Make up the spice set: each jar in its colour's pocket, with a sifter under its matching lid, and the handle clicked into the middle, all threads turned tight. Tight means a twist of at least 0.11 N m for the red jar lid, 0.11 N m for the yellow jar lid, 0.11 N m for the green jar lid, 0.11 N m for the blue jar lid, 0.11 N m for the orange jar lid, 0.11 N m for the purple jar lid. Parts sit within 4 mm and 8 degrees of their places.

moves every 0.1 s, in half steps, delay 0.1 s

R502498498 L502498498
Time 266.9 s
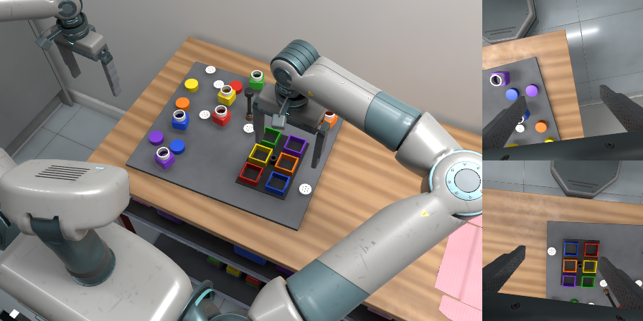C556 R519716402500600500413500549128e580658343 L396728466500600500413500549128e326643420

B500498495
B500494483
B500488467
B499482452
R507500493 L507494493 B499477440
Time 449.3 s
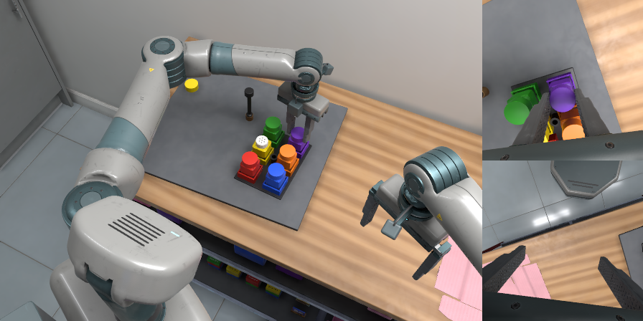C556 R568716344500600500440500580128e599657265 L532767451500600500564500423042e447698454

L500498498500588502500
hold
hold
hold
hold
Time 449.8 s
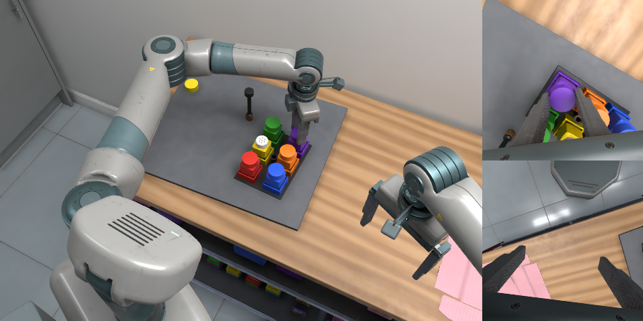C556 R568716344500600500440500580128e599657265 L532767451499600500522500402043e447697454

L498498498502504498510
hold
hold
L500498498500502500500
L500492498
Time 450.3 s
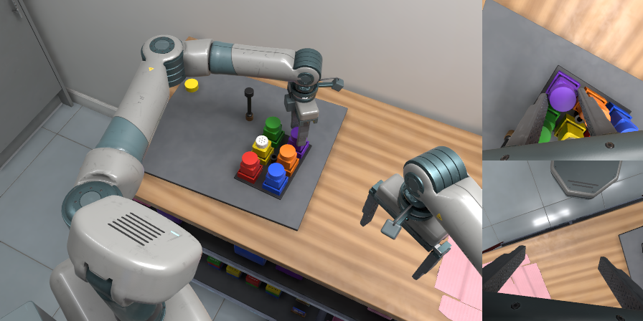C556 R568716344500600500440500580128e599657265 L532767451500600500521500402053e447697454

L500476498
L494450501500496500507
L478420512500486500500
L457402531500470500500
L425404555500448500500
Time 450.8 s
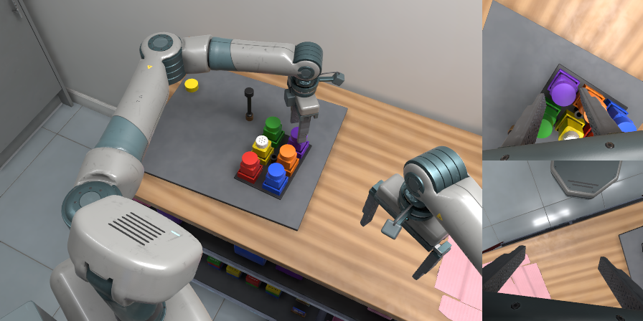C556 R568717344500600500440500580128e599657265 L531760452500600500523500403060e446694454

L400420574500426500500e414466508
L380444588500408500500e400478507
L371466595500398500500e393484502
L368486598500394500500
L368504598500392502500
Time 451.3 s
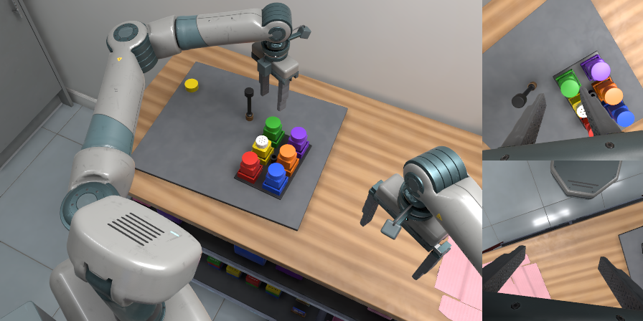C556 R567716344500600500440500580128e599657265 L511745467501600500569500428060e427688456

L368516598500392502500
L370526598500392502500
L371536595500392502500
L373546593502392502500
L375556591502392502500e440516483
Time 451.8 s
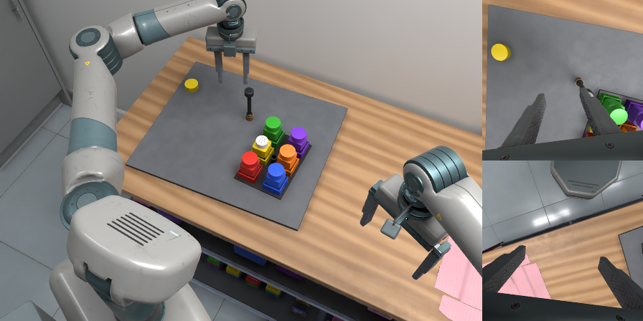C556 R567716344500600500440500580128e599657265 L484749489500600499600500499060e406691454

L378564588502392500500e449514487
L386574585502394500500e461516489
L396580577502400502500e476520492
L416580563502414502500
L437574544502432502500
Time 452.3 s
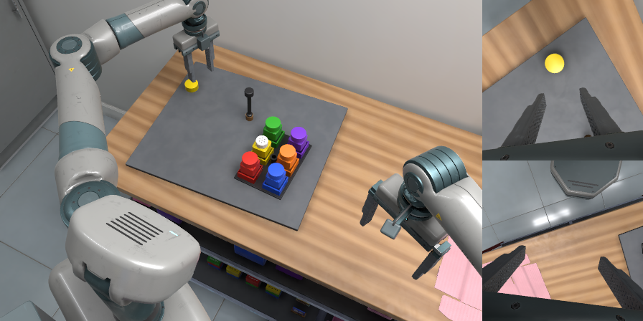C556 R567716344500600500440500580128e599657265 L459763508500600499571500570060e395694451

L462558525502452500500
L480538512502470500500
L493518503502484500500
hold
hold
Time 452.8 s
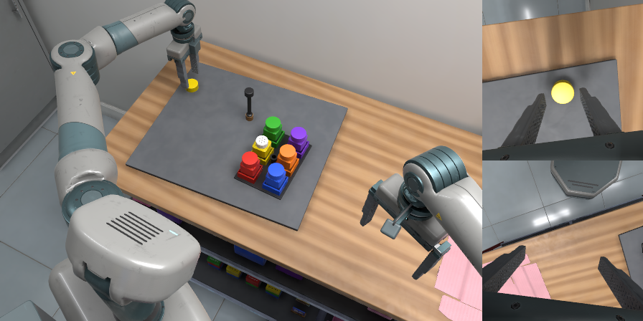C556 R568716344500600500440500580128e599657265 L450776515500600500542500591060e394697451

hold
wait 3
L501496496
hold
hold
L500496498
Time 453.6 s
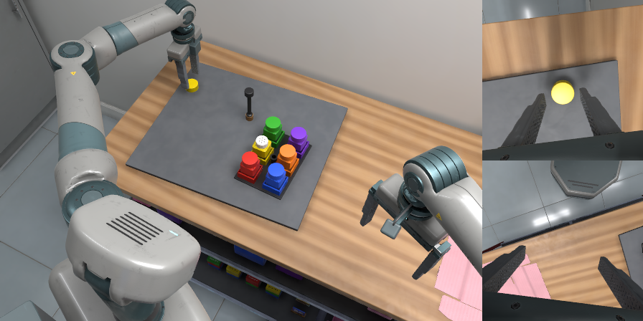C556 R568716344500600500440500580128e599657265 L450776515500600500541500591060e394697451

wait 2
L502516498
L502534498
L499544496
L499536496
L500520498
hold
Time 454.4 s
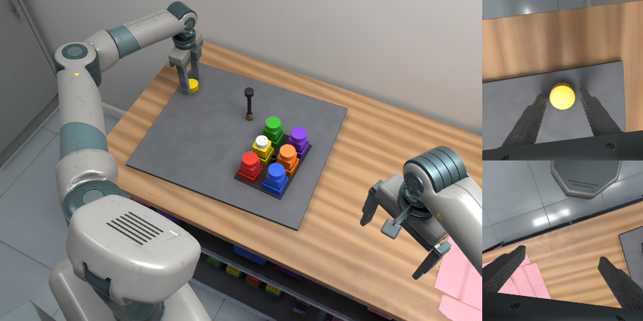C556 R568716344500600500440500580128e599657265 L450782515500600500541500591060e395699451

hold
L499498496500500500478
hold
hold
L500496498
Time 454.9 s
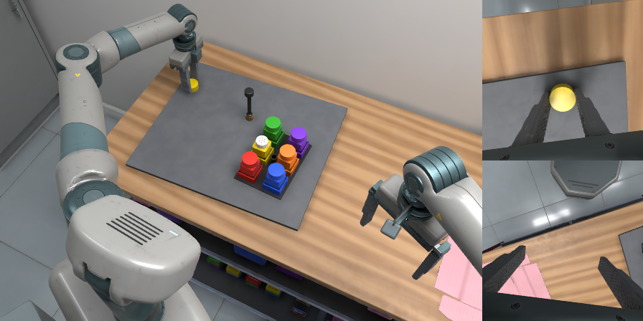C556 R568716344500600500440500580128e599657265 L450783515500600500541500591043e395700451

L500494498
L500482498
L505468493500496500500
L518452474500484500500
L534442453500466500500
L554438431500440500500
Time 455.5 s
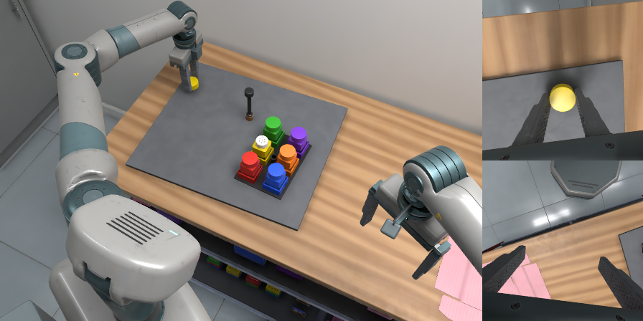C556 R567716344500600500440500580128e599657265 L452778513500600500536500593043e393698451

L566442416500418500500e500482502
L572450409500402500500e509484504
L574456407498396500500e515486505
L574462405498394500500
L574466405498394498500
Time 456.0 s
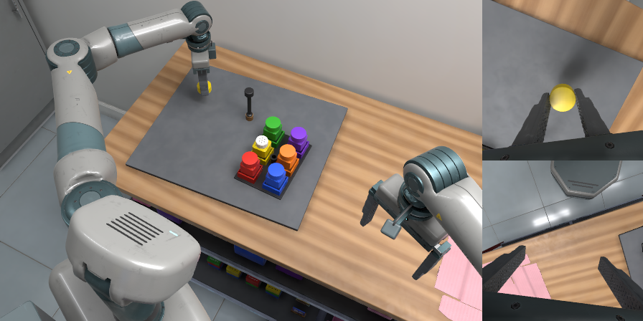C556 R568717344500600500440500580128e599657265 L466768496500600501475499597043e393695451

L574468405498394500500
L574470407500392498500
L574472407500392500500
L574476407500392500500e547494513
L574478405498394498500e556490516
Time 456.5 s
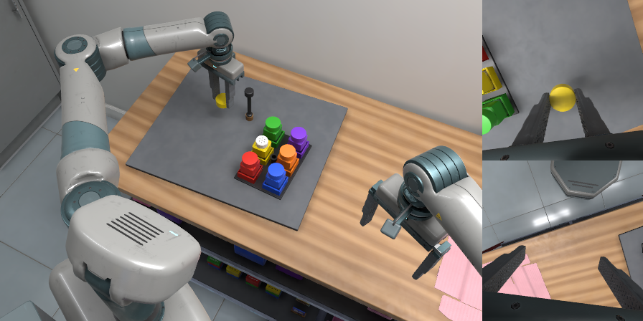C556 R568716344500600500440500580128e599657265 L482762476500600501414499551043e401694453

L574482405498394498500
L572486405500394498500
L572488407500392500500
L569492412500394500500
L562496421500402500500e569500509
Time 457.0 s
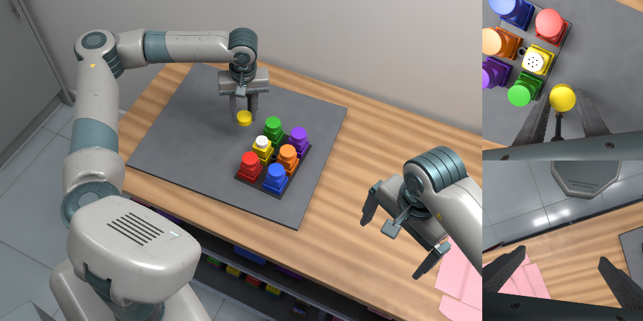C556 R567716344500600500440500580128e599657265 L497759457500600500403500475043e414693455

L551500433500416498500e558498505
L537502450500438498500
L522502467500460498500
L511502482500480500500
hold
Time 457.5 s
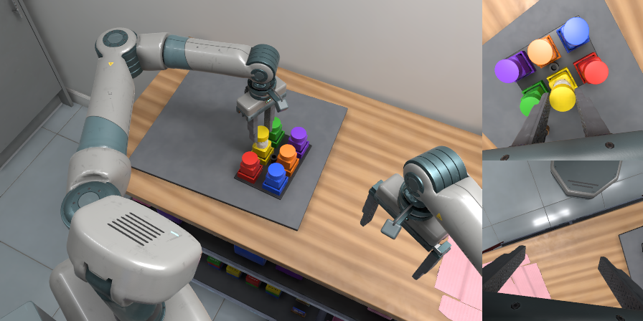C556 R568716344500600500440500580128e599657265 L506759445500600500427500432043e422693456

L501498496500498500500
L500498498
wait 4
L498498498
hold
hold
hold
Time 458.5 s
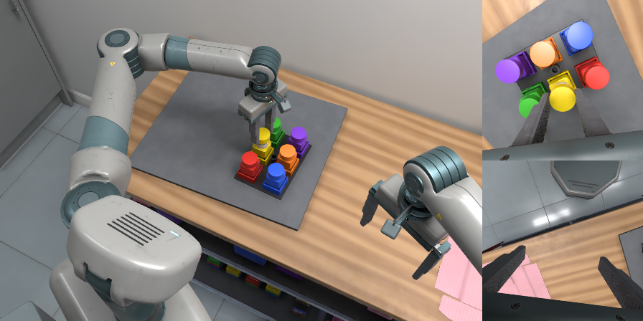C556 R568716344500600500440500580128e599657265 L506760445500600500428500430043e422693456

L500506498500498500500
L500514498
L500522498
L500524498
L500518498
hold
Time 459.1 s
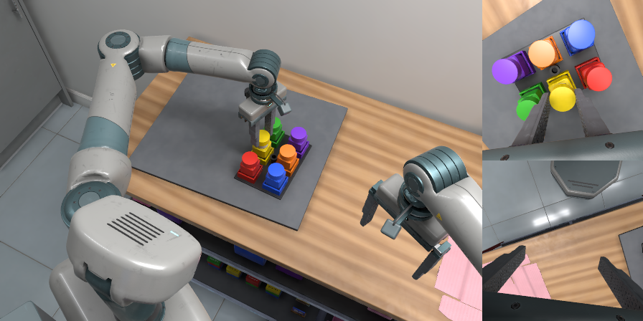C556 R568716344500600500440500580128e599657265 L506763445500600500429500430043e422695456

hold
hold
L499504496
L499510496500508500500
L500510498500548500500
L500504498500594500500
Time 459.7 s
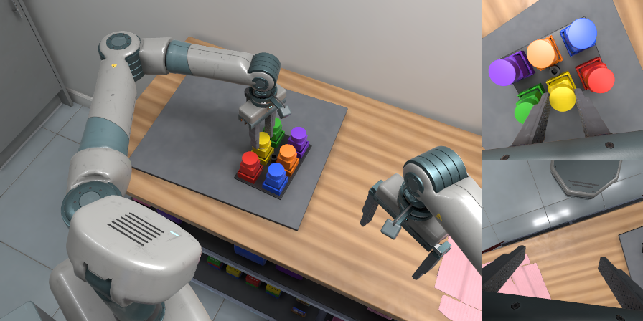C556 R568716344500600500440500580128e599657265 L506765445500600500428500430043e422696456

L500502498500628500500e506496501
L500502498500642500500
L500502498500644500500
L498502498500646500500
L498502498500646500500e502502500
